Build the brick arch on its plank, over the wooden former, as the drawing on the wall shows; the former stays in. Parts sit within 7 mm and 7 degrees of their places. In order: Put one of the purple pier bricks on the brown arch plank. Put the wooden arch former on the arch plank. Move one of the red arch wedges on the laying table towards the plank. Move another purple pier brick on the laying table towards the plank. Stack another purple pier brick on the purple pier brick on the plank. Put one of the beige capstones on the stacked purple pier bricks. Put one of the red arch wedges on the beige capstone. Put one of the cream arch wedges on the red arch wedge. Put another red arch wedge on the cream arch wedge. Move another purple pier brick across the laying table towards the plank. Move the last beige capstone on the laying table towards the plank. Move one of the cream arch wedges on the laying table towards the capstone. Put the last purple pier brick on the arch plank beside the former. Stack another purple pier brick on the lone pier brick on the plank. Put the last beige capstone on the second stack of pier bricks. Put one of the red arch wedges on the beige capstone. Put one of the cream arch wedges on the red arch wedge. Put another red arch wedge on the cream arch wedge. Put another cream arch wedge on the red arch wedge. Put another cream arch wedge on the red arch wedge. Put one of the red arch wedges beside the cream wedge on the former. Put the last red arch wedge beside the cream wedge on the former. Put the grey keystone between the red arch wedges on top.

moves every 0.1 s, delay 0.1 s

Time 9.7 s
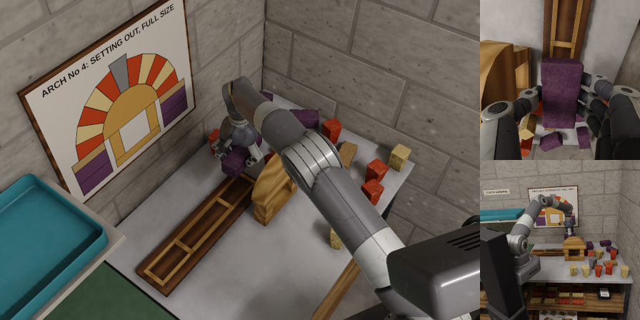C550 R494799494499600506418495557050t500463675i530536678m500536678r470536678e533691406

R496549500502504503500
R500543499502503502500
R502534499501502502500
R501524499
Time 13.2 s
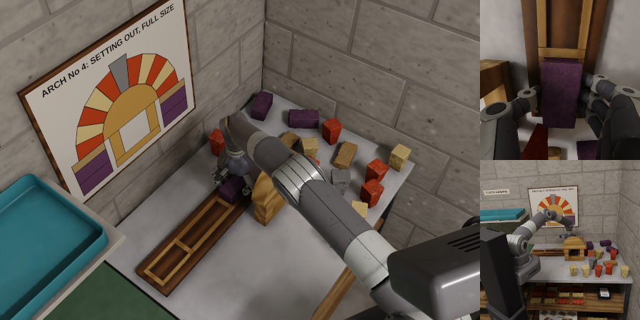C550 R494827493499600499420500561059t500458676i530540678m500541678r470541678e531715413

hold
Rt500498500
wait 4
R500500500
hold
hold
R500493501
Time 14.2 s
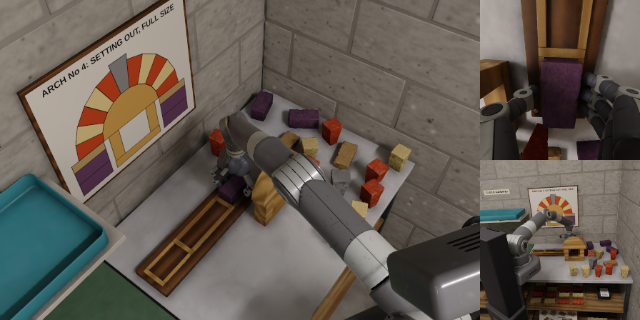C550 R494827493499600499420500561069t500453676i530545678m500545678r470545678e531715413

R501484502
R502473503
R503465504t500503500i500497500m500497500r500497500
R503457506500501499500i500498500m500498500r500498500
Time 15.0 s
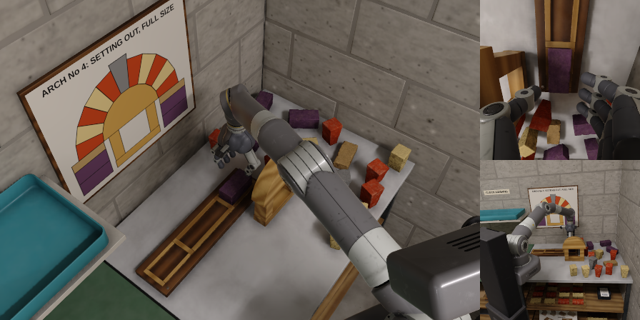C550 R497794496500600499421501561063t500456676i530543678m500543678r470543678e535697410

R516451496t500499500e505470489
R519453493
R522454490
R526456488500501500500
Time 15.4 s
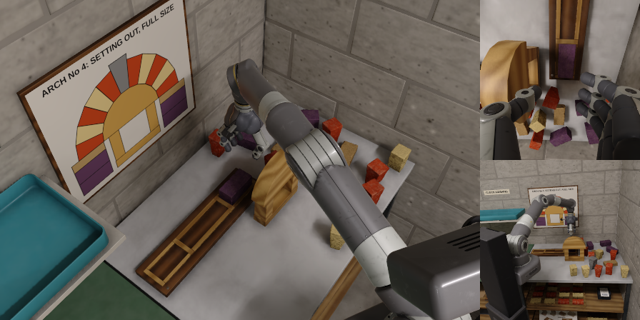C550 R503775494501600499421501561064t500456676i530543678m500543678r470543678e538681404

R528458487
R529459486
R529461487
R528463487500500500500
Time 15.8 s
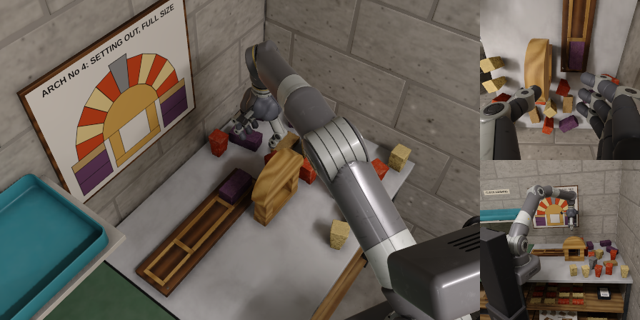C550 R518754488500600500421500562064t500456676i530543678m500543678r470543678e546665395

R527466488
R522472490
R516480492
R508490496
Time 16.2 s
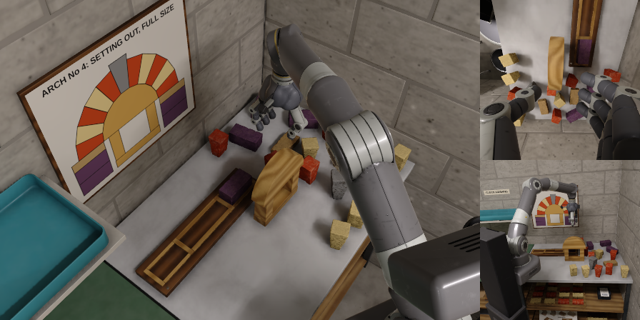C550 R527742483499600500421499562064t500456676i530543678m500543678r470543678e552656388

hold
hold
hold
hold
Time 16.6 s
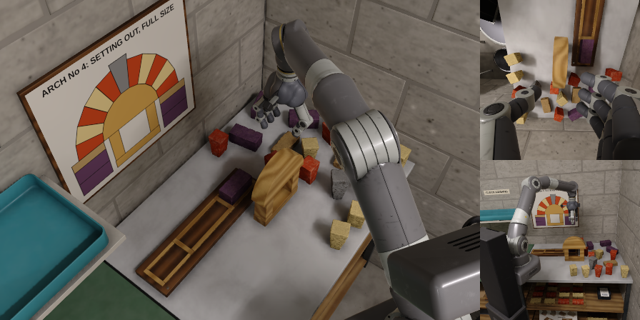C550 R528741483500600500421500562064t500456676i530543678m500543678r470543678e552656388

R501504500e497504498
R500510500e497511498
R499517500e499517499
R500522500e500520500
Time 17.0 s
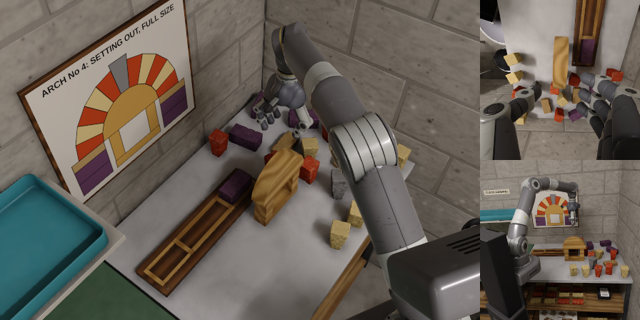C550 R528744483500600500421500562064t500456676i530543678m500543678r470543678e552660388

R501525500e500521500
R500524500e500521500
R500521500e500520499
R500519500e500519499
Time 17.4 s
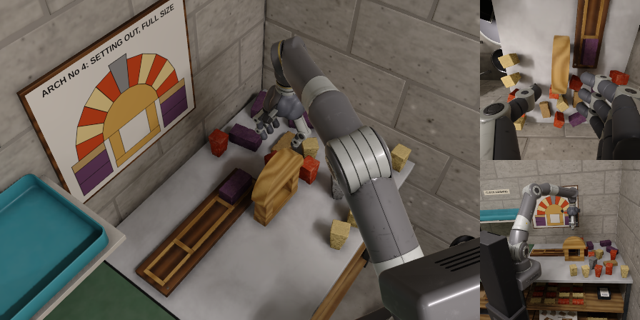C550 R528756483500600500421500562064t500456676i530543678m500543678r470543678e551670388

R500518500e500519499
R500518500e500519499
R500519500e500519499
R500519500e500519500
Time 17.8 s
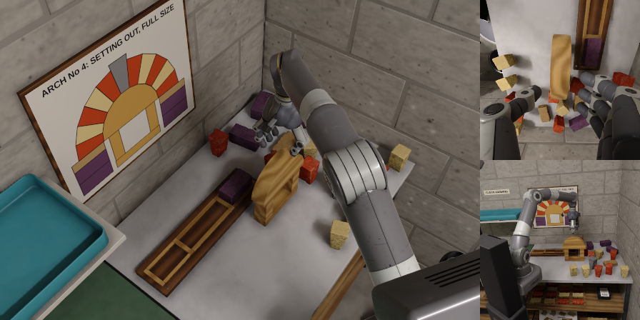C550 R528764483500600500421500562064t500456676i530543678m500543678r470543678e551678388

R500519500e500519500
R500518500e501519499
R500514500e501519499
R501508500e501514499
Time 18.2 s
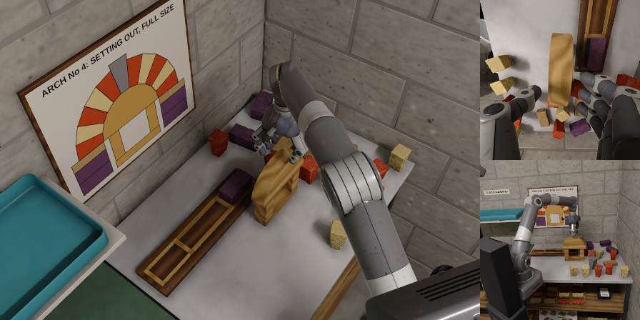C550 R528772483500600500421500562064t500456676i530543678m500543678r470543678e552687388

hold
hold
R500500500
hold
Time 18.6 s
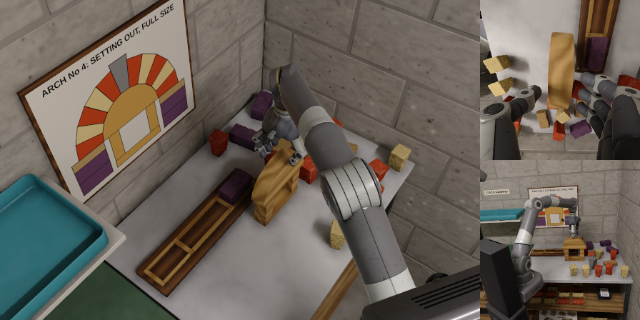C550 R528773483500600500421500562064t500456676i530543678m500543678r470543678e552688388

hold
R500508500
R500517500
R500523500
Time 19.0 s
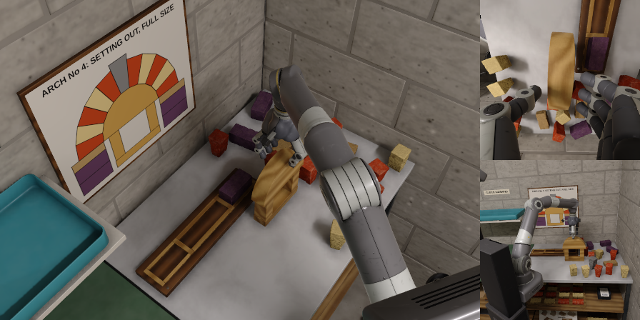C550 R528776483500600500421500562064t500456676i530543678m500543678r470543678e551689389

R500524501
R500523501501501500500
R501519500t500504500i500496500m500496500r500496500
R500514499t500512500i500488500m500488500r500488500
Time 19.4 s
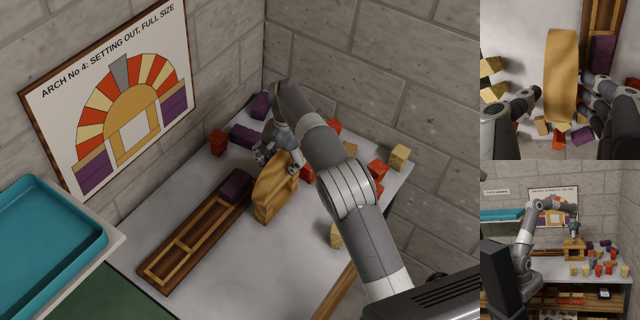C550 R528786483500600500422500562063t500456676i530542678m500542678r470542678e550691390

R500509500t500512500i500488500m500488500r500488500
R500505500t500504500i500498500m500498500r500498500
Rt500506498i500497499m500497499r500497499
Rt500514496i500493498m500493498r500493498
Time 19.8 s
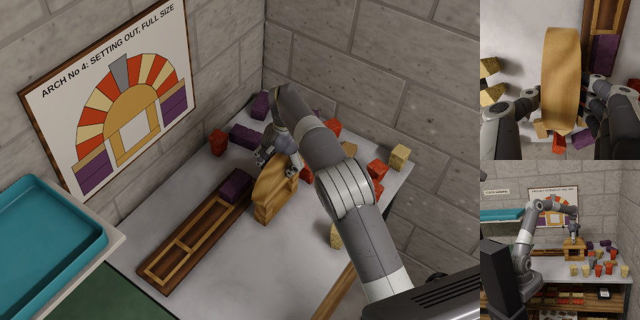C550 R528789483500600500422500563047t500464676i530534678m500534678r470534678e550691390

Rt500522493i500488497m500488497r500488497
R500499500
R500494500t500521493i500488497m500488497r500488497
R500486500
R497477499t500521494
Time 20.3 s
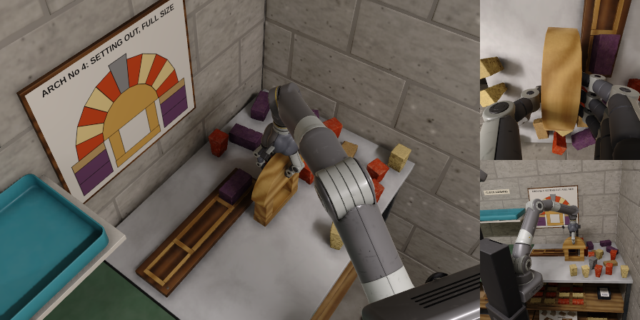C550 R528788483500600500422500562045t500465675i530533678m500533678r470533678e550691390

R494472496
R486469491500500501500
R480471488500499502500
R478478487
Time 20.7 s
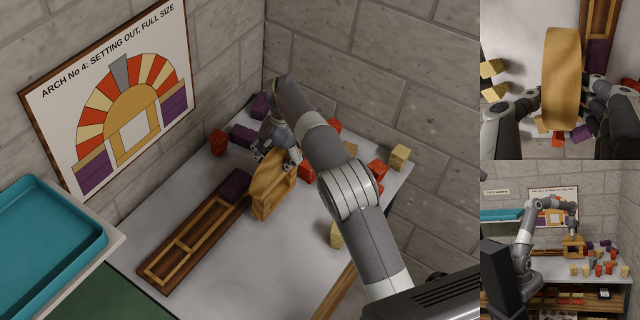C550 R523777481499600501422499562044t500466675i530533678m500533678r470533678e551687386

R481485489
R489491494
hold
hold
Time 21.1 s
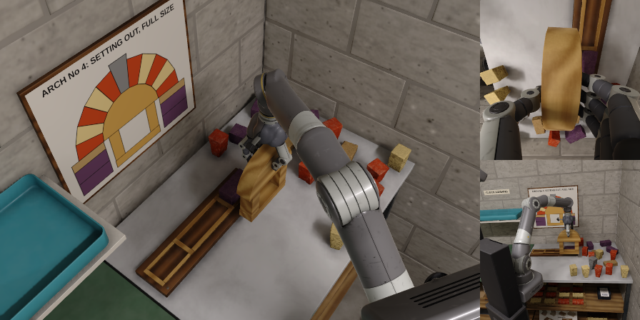C550 R516772477498600501421498562044t500466675i530533678m500533678r470533678e550687384

hold
R489493493500500501500
R476489485
R465485479500500502500e490498487
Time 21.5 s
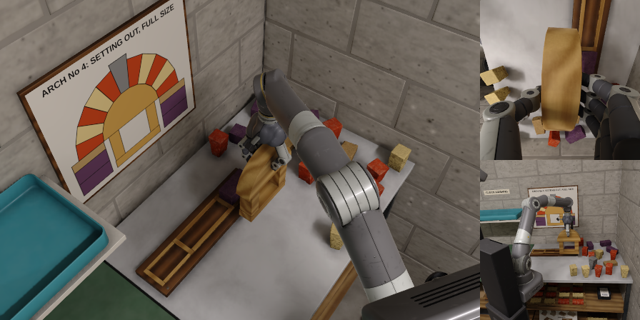C550 R512770474497600500422498562044t500466675i530533678m500533678r470533678e549686382

R459484476500500502500
R456484475500500502500
R454486475500499502500
R452492476500499503500
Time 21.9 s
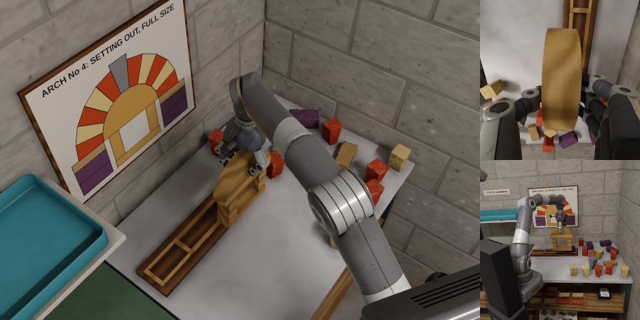C550 R495765465495600500422496562044t500466675i530533678m500533678r470533678e544686377

R453499479501500503500
R459510485502500502500
R467520492
R479523498501499501500
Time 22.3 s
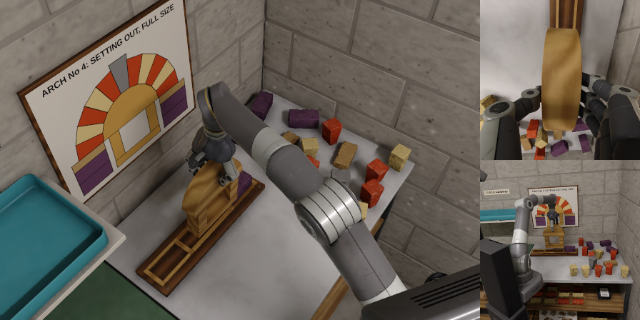C550 R475768457492600502421493561044t500465675i530533678m500533678r470533678e536690376

R491520501502500501500
R499509501
R501500500
hold
